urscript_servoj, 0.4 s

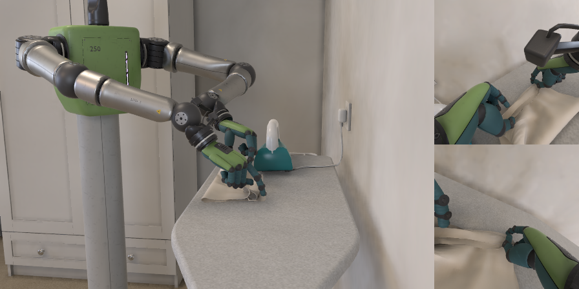R joints 78 6 -99 38 88 -34 15, 760 1 894, 0 14 -99, 92 38 6, 0, tips 33 78 94, 29 110 121, 6 40 64, -10 37 59, -22 38 54. L joints 74 33 -94 95 20 -67 112, 667 103 937, 35 -22 -91, -88 -42 -23, 12, tips 15 -28 124, 15 -66 126, 7 -44 74, -10 -40 66, -21 -39 60. Camera 1581 -724 1219, -76 62 -18, 63 78 -1
servoj([1.3672, 0.0973, -1.7255, 0.6683, 1.5391, -0.5929, 0.2600]) # right
rq_move(255) # right
set_thumb([0.033, 0.078, 0.094]) # right
set_index([0.029, 0.110, 0.121]) # right
set_middle([0.006, 0.040, 0.064]) # right
set_ring([-0.010, 0.037, 0.059]) # right
set_little([-0.022, 0.038, 0.054]) # right
servoj([1.2942, 0.5676, -1.6432, 1.6521, 0.3465, -1.1677, 1.9595]) # left
rq_move(224) # left
set_thumb([0.015, -0.028, 0.124]) # left
set_index([0.015, -0.066, 0.126]) # left
set_middle([0.007, -0.044, 0.074]) # left
set_ring([-0.010, -0.040, 0.066]) # left
set_little([-0.021, -0.039, 0.060]) # left

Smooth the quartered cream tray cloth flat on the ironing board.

servoj([1.3826, 0.0726, -1.7394, 0.6465, 1.5351, -0.6577, 0.2849]) # right
set_middle([0.005, 0.040, 0.064]) # right
set_little([-0.022, 0.037, 0.054]) # right
